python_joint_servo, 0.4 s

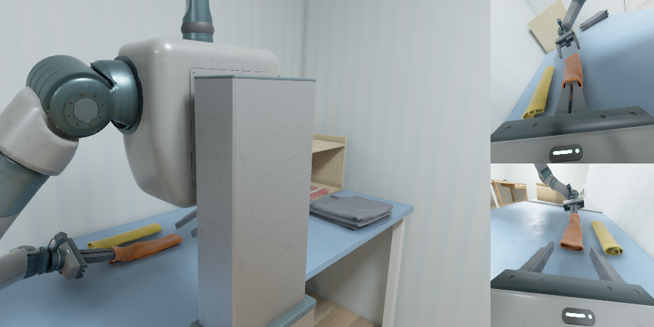R joints 24 51 -54 71 -37 69 -116, 490 -264 39, 0 96 -27, 100 0 0, 92. L joints 20 36 -52 91 -63 41 -111, 490 19 36, 9 -95 -28, -94 1 -33, 5. Torso joints 831. Base. Camera -522 437 563, 69 -69 -22, -71 -71 1
right.servo_j([0.424, 0.898, -0.935, 1.247, -0.645, 1.211, -2.029])
right.gripper.move(0.092)
left.servo_j([0.341, 0.620, -0.915, 1.583, -1.093, 0.719, -1.938])
left.gripper.move(0.005)
torso.move(0.831)
base.move(0.000, 0.000, 0.000)

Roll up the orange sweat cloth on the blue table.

left.servo_j([0.297, 0.645, -0.899, 1.687, -1.249, 0.604, -2.126])
